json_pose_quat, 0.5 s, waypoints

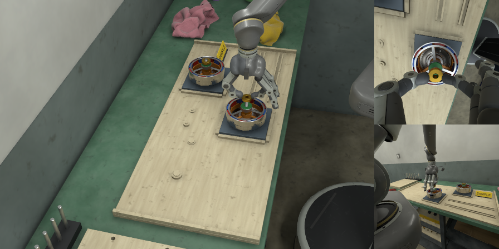R 452 285 135, -2 -1 -100, -88 -48 2, 25, tips 0 -27 158, 30 95 176, 0 21 160, -30 94 176. Camera -224 1376 1174, 49 -56 -67, -78 -62 -6
{"arm": {"position": [0.452, 0.285, 0.135], "rotation": [0.008, 0.861, -0.509, -0.006], "gripper": 0.025, "thumb": [0.000, -0.027, 0.158], "index": [0.030, 0.095, 0.176], "middle": [0.000, 0.021, 0.160], "ring": [-0.030, 0.094, 0.176]}}

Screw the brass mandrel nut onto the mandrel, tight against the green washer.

{"arm": {"position": [0.452, 0.285, 0.131], "rotation": [0.010, 0.860, -0.510, 0.007], "gripper": 0.010, "thumb": [0.000, -0.020, 0.155], "index": [0.030, 0.095, 0.177], "middle": [0.000, 0.011, 0.155]}}
